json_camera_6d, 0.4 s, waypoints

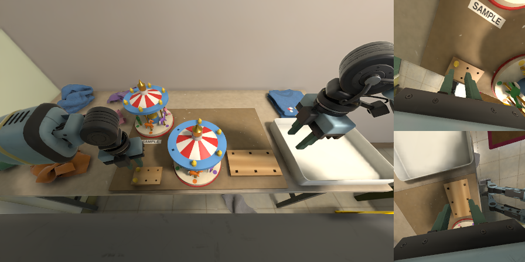R 299 22 391, 0 62 78, 1 78 -62, 43. L -220 120 469, 1 63 78, 97 -20 15, 26. Base. Head 0 51. Camera 533, 0 -62 -78
{"right": {"position": [0.299, 0.022, 0.391], "rotation": [1.000, -0.010, 0.007, 0.012, 0.781, -0.624], "gripper": 0.043}, "left": {"position": [-0.220, 0.120, 0.469], "rotation": [-0.252, -0.751, 0.610, 0.968, -0.204, 0.150], "gripper": 0.026}, "base": [0.000, 0.000, 0.000], "head": [0.000, 0.898]}

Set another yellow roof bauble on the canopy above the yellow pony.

{"right": {"position": [0.299, 0.022, 0.391], "rotation": [1.000, -0.011, 0.006, 0.012, 0.781, -0.625], "gripper": 0.043}, "left": {"position": [-0.231, 0.130, 0.491], "rotation": [-0.255, -0.753, 0.607, 0.967, -0.207, 0.151], "gripper": 0.026}, "base": [0.000, 0.000, 0.000], "head": [0.000, 0.898]}
